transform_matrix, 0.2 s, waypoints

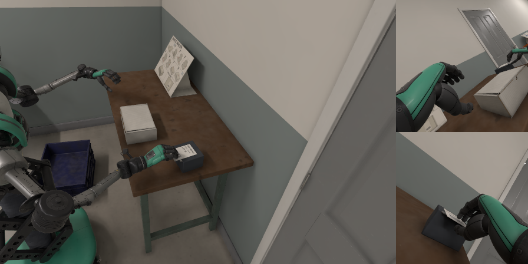R 636 -308 960, 84 -5 -55, 54 -3 84, 14, tips 15 31 125, 21 61 126, 4 61 125, -12 61 122, -27 65 110. L 561 268 1040, 42 -70 -58, -36 45 -81, 62, tips 15 -8 124, 21 -85 125, 4 -85 125, -13 -85 122, -27 -88 109. Base. Camera 236 -1037 1771, 46 63 -63, 84 -53 8
right matrix: 0.065 0.544 0.837 0.636 0.998 -0.034 -0.055 -0.308 -0.001 0.838 -0.545 0.960; gripper: 0.014; thumb: 0.015 0.031 0.125; index: 0.021 0.061 0.126; middle: 0.004 0.061 0.125; ring: -0.012 0.061 0.122; little: -0.027 0.065 0.110
left matrix: -0.831 -0.362 0.423 0.561 -0.554 0.453 -0.699 0.268 0.061 -0.815 -0.577 1.040; gripper: 0.062; thumb: 0.015 -0.008 0.124; index: 0.021 -0.085 0.125; middle: 0.004 -0.085 0.125; ring: -0.013 -0.085 0.122; little: -0.027 -0.088 0.109
base: 0.000 0.000 0.000

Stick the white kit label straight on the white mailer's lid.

right gripper: 0.005; thumb: 0.015 0.036 0.125; index: 0.021 0.055 0.126; middle: 0.004 0.056 0.125; ring: -0.012 0.056 0.122; little: -0.027 0.059 0.110
left matrix: -0.831 -0.364 0.420 0.562 -0.553 0.460 -0.695 0.269 0.060 -0.810 -0.584 1.039; gripper: 0.063; thumb: 0.015 -0.007 0.124; little: -0.028 -0.088 0.109
